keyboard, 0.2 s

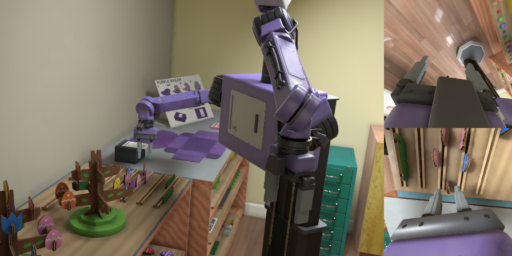R -164 679 1920, 0 98 -18, -100 0 -1, 32. L 218 411 898, 0 100 0, -44 0 90, 94. Base. Camera 1560, 2 27 96, 100 -6 0

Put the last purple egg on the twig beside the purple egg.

R> f1
